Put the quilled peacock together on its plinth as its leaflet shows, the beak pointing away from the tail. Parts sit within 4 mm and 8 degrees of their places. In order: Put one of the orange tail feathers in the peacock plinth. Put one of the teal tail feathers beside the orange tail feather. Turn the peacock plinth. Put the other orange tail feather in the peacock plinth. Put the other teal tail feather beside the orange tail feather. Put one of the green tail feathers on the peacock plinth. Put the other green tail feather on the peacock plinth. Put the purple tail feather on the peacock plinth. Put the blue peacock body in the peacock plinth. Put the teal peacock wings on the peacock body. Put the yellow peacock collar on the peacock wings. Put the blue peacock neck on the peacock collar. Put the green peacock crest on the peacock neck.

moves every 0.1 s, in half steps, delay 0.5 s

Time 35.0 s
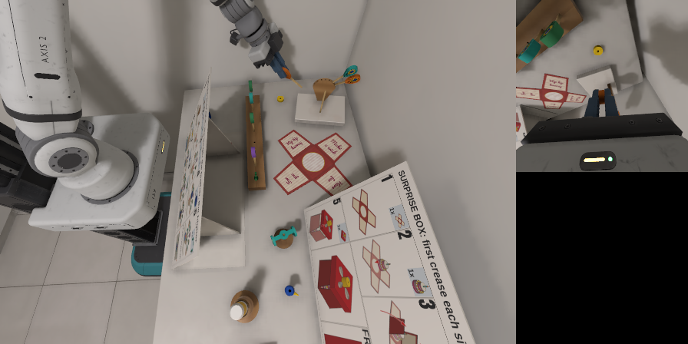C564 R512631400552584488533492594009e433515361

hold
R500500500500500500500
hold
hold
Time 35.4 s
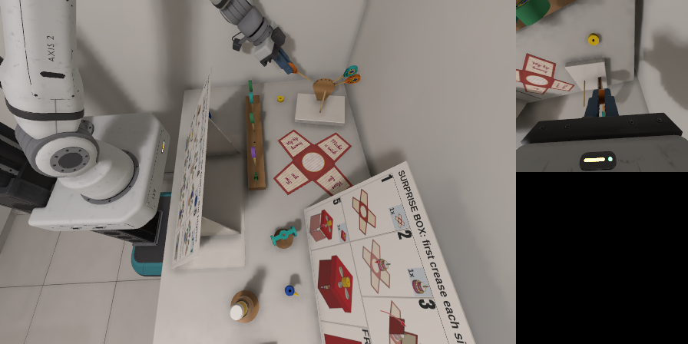C564 R517630403562578489518500598009e434517364

R500498498
R499500494
R500502490
R502502487
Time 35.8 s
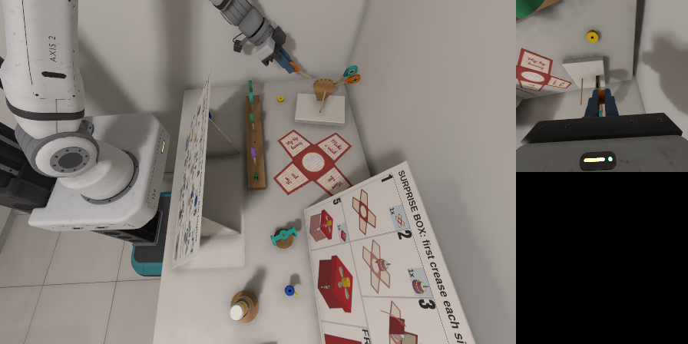C564 R518630404563577489516501599009e434518365

R504502489
R502502489
R502502487
R504502489
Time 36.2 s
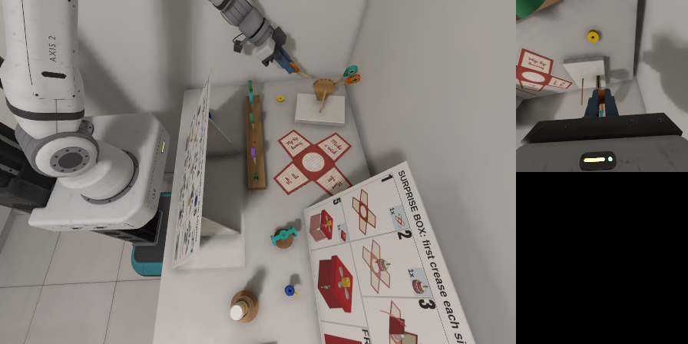C564 R518630403563577489516501599009e434518365

R509504494
R510506498
R510506498
R510504498
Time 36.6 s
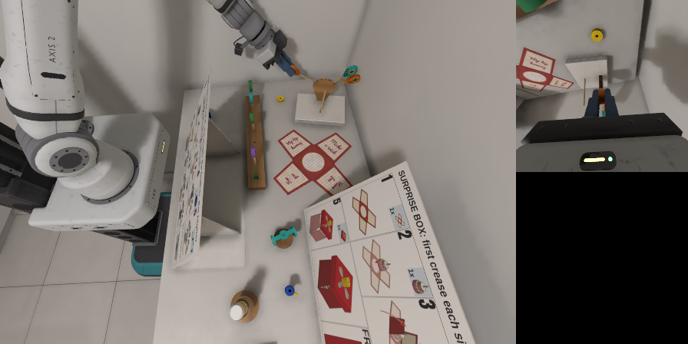C564 R518631401563577489516501599009e435517364

R510504498
R510506498
R510506498
R510506498
